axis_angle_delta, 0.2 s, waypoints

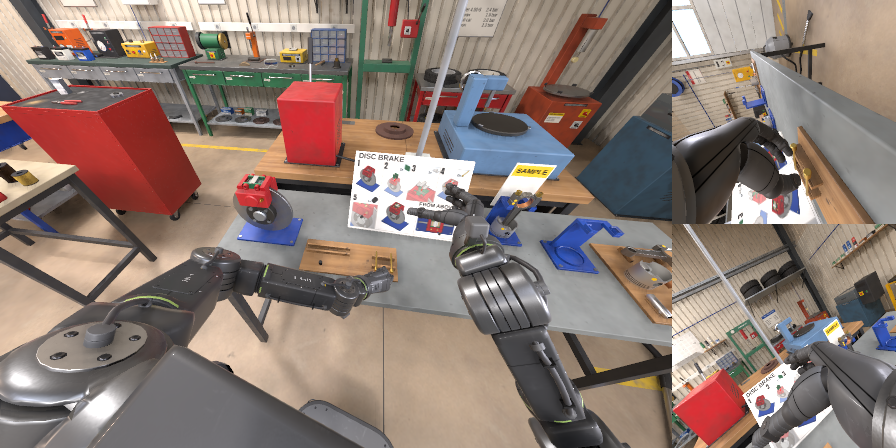R 489 -11 1192, 57 79 -23, 82 -56 9, 81, tips 13 -10 103, 18 89 104, 3 90 105, -11 90 102, -24 88 86. L 526 54 836, 81 21 -54, -25 97 0, 22, tips 13 -22 104, 20 -56 105, 5 -56 105, -8 -34 55, -18 -33 50. Base. Camera 128 31 1458, 64 27 -72, 38 -92 0

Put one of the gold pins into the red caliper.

right position: 0.0 0.1 0.0; rotation: 0.34 -0.94 0.02 0.1
left position: 0.1 0.3 -0.1; rotation: 0.24 0.95 0.21 0.7; gripper: 2.2; thumb: 0.0 0.0 0.0; index: 0.0 0.0 0.0; middle: 0.0 0.1 0.0; little: 0.0 0.0 0.0
base: 0.0 0.0 0.0
